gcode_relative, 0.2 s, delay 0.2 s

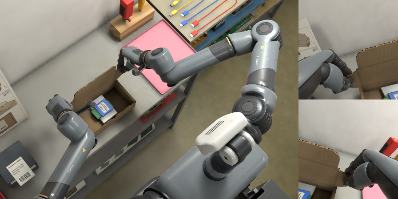R 549 -128 146, 8 32 -94, 98 -19 2, 0, tips 16 39 124, 24 52 126, 6 55 124, -13 41 57. L 554 122 142, 8 -33 -94, -98 -18 -2, 0, tips 16 -36 124, 24 -50 125, 6 -52 125, -13 -41 58. Camera 49 386 1544, 22 -33 -92, -66 -74 11

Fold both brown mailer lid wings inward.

T1 G91 G1 X-5.4 Y1.3 Z0.1 A-0.1 B-0.7 C-8.0 S0.6
T2 G91 G1 X-5.7 Y-1.4 Z-0.9 A0.0 B-1.0 C7.7 S0.0
T2 M100 (ring) -0.1 -0.9 -1.0
